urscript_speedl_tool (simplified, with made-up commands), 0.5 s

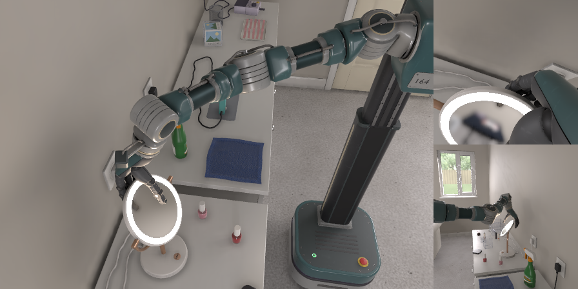R -167 653 469, 26 93 -26, -88 34 32, 91, tips 15 -4 125, 21 102 125, 4 102 126, -12 101 123, -28 97 106. Camera 932, 0 71 70, 100 0 0

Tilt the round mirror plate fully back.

speedl(in_tool([0.010, -0.102, -0.142, -0.60, -0.19, -0.27]), a=5)
rq_move(0)
set_thumb([0.000, -0.005, -0.001])
set_index([0.000, 0.004, -0.002])
set_middle([0.000, 0.000, 0.000])
set_ring([0.000, 0.000, 0.000])
set_little([-0.001, 0.007, -0.004])
